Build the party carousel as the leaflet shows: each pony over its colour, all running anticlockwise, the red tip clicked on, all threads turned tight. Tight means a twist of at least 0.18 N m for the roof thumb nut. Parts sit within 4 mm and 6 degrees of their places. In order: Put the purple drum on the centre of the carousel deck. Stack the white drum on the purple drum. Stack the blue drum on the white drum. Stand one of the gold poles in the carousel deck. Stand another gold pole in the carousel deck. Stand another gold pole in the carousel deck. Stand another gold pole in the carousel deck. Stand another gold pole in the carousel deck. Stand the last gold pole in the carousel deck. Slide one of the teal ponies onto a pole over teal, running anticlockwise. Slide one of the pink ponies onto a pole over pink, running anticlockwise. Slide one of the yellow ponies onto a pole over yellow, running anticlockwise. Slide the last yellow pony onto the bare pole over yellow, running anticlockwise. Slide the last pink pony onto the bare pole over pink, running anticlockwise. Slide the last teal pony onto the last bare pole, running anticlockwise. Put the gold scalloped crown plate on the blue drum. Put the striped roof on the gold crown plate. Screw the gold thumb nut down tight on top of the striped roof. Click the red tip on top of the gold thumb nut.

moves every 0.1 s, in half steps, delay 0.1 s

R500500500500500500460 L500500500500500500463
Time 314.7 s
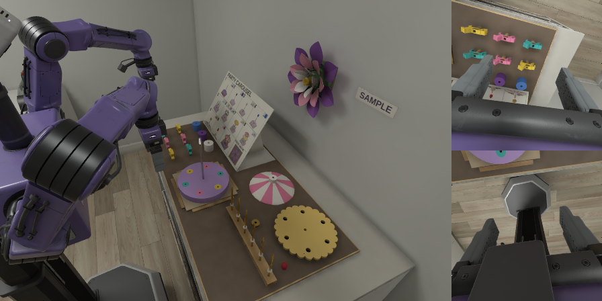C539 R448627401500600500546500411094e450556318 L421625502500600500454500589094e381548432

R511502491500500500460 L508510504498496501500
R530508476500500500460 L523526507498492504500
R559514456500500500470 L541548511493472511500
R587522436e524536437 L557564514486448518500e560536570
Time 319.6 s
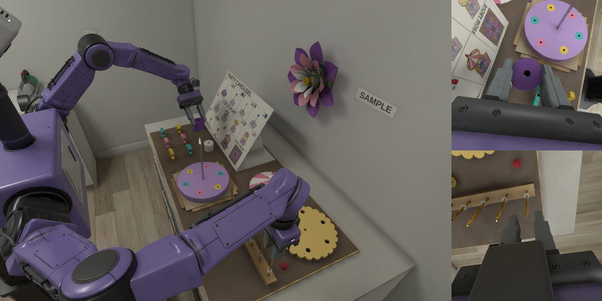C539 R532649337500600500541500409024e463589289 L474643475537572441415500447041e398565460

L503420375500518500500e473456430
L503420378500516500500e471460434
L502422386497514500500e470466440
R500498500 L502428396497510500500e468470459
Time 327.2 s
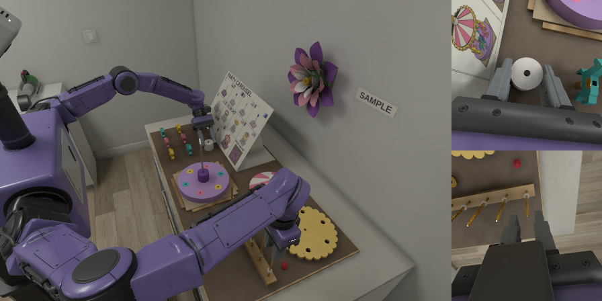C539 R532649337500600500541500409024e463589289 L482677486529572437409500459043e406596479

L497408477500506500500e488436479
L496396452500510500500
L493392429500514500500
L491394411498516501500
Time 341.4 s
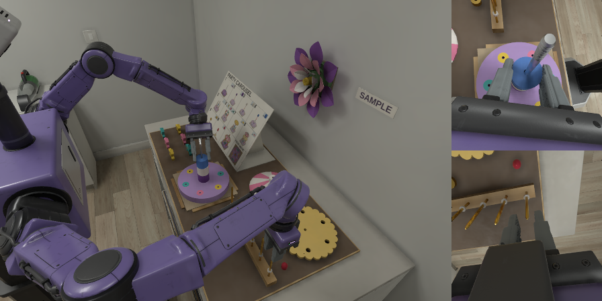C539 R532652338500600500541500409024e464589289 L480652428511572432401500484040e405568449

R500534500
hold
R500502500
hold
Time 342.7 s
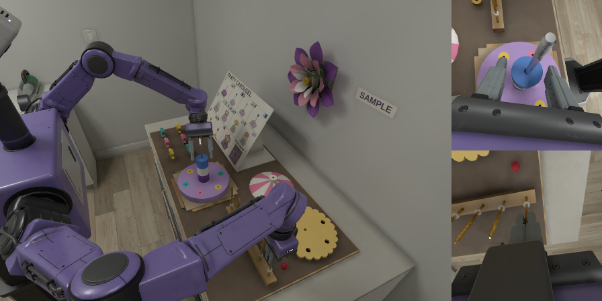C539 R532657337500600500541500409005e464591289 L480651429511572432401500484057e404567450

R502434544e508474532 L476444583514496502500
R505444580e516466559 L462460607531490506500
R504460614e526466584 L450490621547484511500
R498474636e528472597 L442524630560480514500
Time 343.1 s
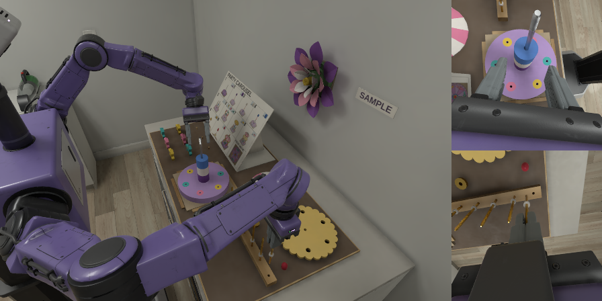C539 R532646344500600500541500409005e466586294 L476642443512578438402500482057e398562451

R488484647500504500500e524476601 L441558625565480518500e489482460
R477492648502512499500e517480602 L443584619567478521500e498496478
R467496648502522499500e510482599 L451600605562480520500e511508494
R456500647502532499500e501482598 L457606587555484518500e524520499
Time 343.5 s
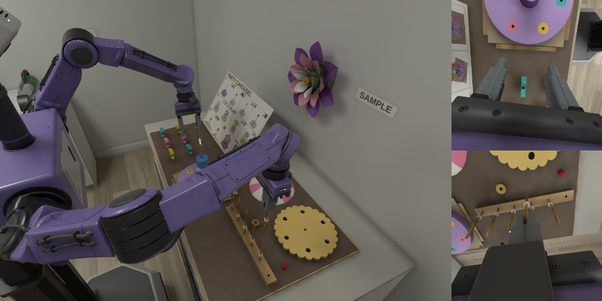C539 R531642370499600499538499408005e470581313 L466649465508596472405499469057e396558445

R445500643502538499500e494482596 L470604562540488515500e529528510
R435502638502542499500e488482594 L482598532525494509500e534534517
R429500633502542499500e482484590 L493586511
R421500629500542500500e477486590 L498570501
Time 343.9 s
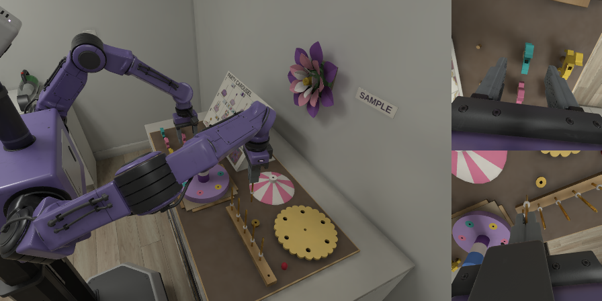C539 R521642396500600499517499401005e469578331 L460668478500600498408499461057e400562447

R415502625500538500500 L500550500
R410504622503530500500
R408506619503518500500
R404508617e466508583
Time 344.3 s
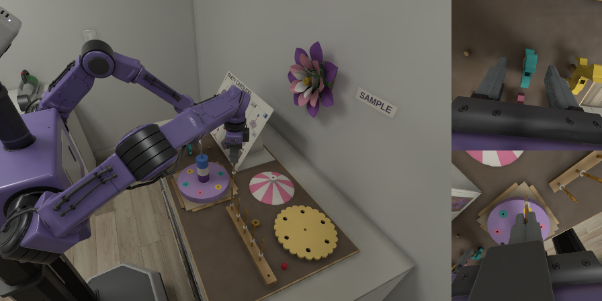C539 R507642419500600499493499400005e464575348 L460678478500600500408500461057e404567449

R404514611e465516581 L499500498
R410520602e465520576
R424526585e468520563
R446532558e479520545
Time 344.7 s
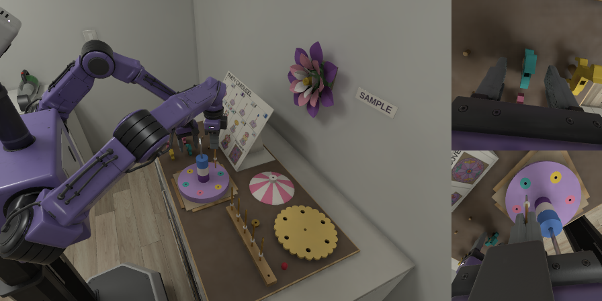C539 R489644439500600499490499401005e458578363 L459678478500600500408500461057e404567448

R469526532e490514526
R487516513e497508510
hold
hold
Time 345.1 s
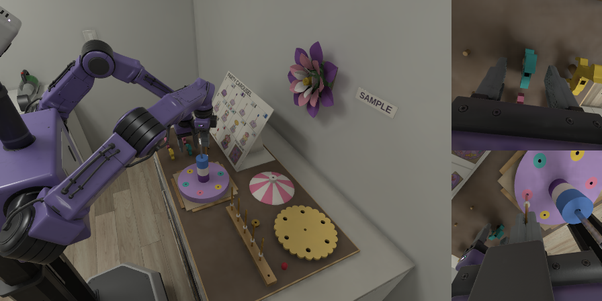C539 R482649448500600500490500401005e455580369 L459678478500600500408500461057e404567448

hold
R498506497
R498512494
R498520494
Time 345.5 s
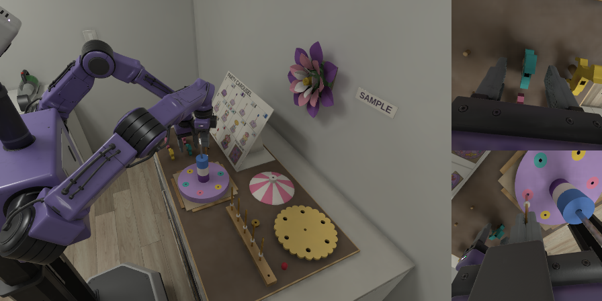C539 R482650448500600500490500401005e455580369 L459678478500600500408500461057e404567448

R498524497
R499528498
R500526500
R500518500
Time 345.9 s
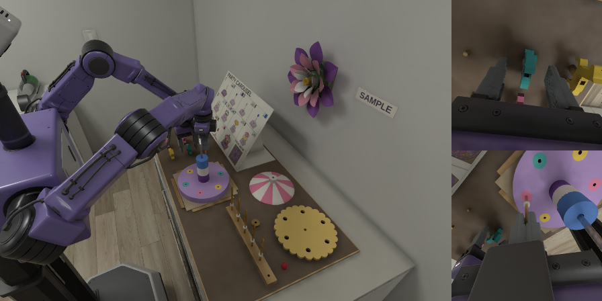C539 R481654447500600500490500401005e455581369 L459678478500600500408500461057e404567449

hold
R500502500500502500500
hold
hold
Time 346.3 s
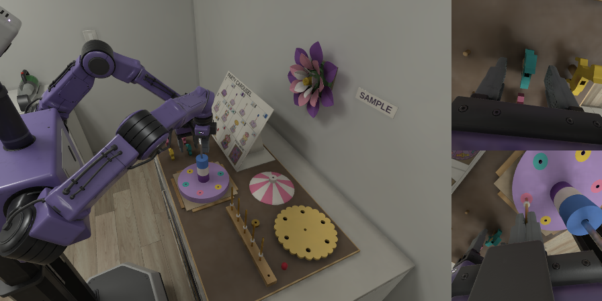C539 R482656447500600500490500401005e456582369 L459678478500600500408500461057e404567449

R500500500500500500519
hold
hold
hold
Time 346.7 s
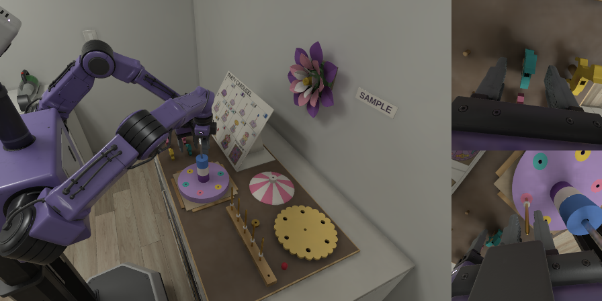C539 R482656447500600500489500401024e456582369 L459678478500600500408500461057e404567448

R499496498
R499474498
R500450500
R505428496
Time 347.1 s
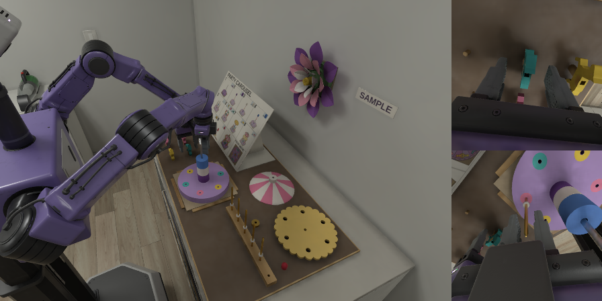C539 R481655447500600500489500401024e455581369 L459678478500600500408500461057e404567448

R512422486
R533430458500498500500e510472461
R555446428e524472437
R575464398500494500500e536472416
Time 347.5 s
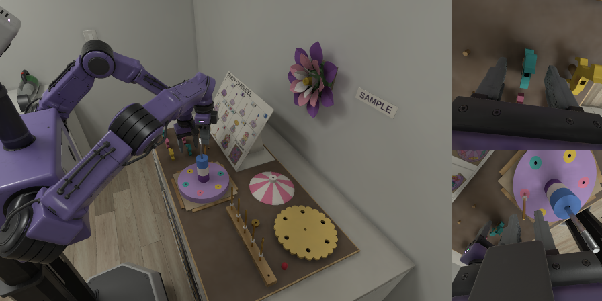C539 R484642444500600500490500401024e455576366 L459678478500600500408500461057e404567449

R583478379498494501500e538478403
R585488369498492501500e536484397
R583496366497492500500e532492396
R577500362499492498500e527496395
